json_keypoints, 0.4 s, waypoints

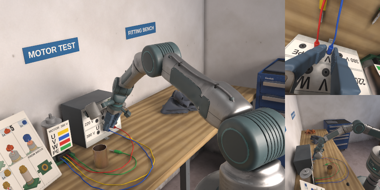R 807 -274 889, 45 7 -89, -3 100 6, 18. Camera -140 625 1498, 59 -74 -33, -80 -60 -6
{"arm": {"points": [753.3, -282.1, 995.7, 807.9, -293.1, 887.6, 806.6, -254.8, 889.9]}}

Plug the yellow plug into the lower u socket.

{"arm": {"points": [688.8, -330.8, 1013.1, 744.6, -324.5, 905.2, 744.4, -287.1, 914.2]}}
